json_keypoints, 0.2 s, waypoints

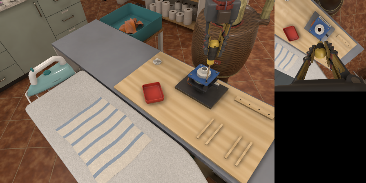R 575 -6 290, -1 0 -100, -34 94 0, 31. Camera 1192 33 747, -56 -35 -75, -41 90 -12
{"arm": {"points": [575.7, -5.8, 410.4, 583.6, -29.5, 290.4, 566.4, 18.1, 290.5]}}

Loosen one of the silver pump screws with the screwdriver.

{"arm": {"points": [575.5, -2.9, 410.8, 562.3, -19.2, 290.8, 587.1, 14.3, 290.8]}}
